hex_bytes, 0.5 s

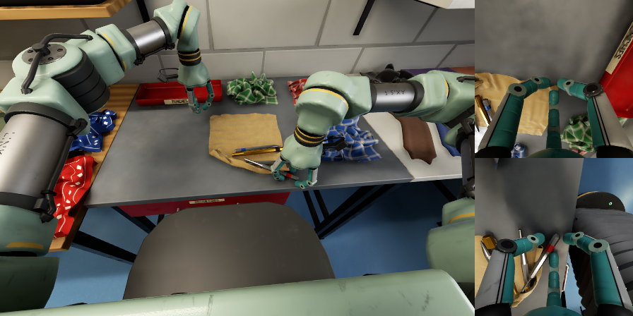R 148 412 263, 0 100 0, -39 0 -92, 35, tips 0 -26 147, 22 13 147, -22 13 147. L -129 367 516, 0 100 0, -72 0 69, 15, tips 0 16 146, 14 -7 147, -13 -8 147. Base. Head -5 51. Camera 1207, 0 78 62, 100 0 0

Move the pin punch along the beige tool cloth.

8067FB7FB800800800FFF8008E47A16E375A77A91175F779800800800800800800E53800800800800800800800800800800800800800800
